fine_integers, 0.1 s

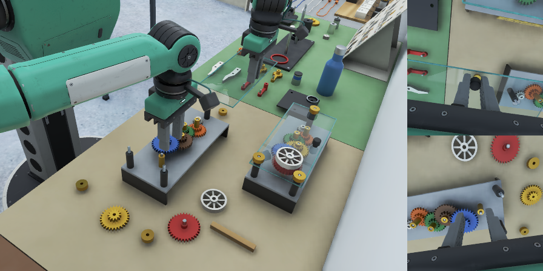R 540 -133 131, 0 0 -100, 1 -100 0, 36. L 578 184 150, 0 0 -100, 0 -100 0, 17. Base. Camera 843 -570 605, -35 67 -65, 85 52 9
53984,-13349,13077,31390,89,40,3552,57814,18359,14964,31410,75,-9,1667,0,0,0

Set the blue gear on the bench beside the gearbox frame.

51054,-10838,12249,31412,110,-53,3552,57799,18376,15023,31405,72,-28,23,-1,-4,-3
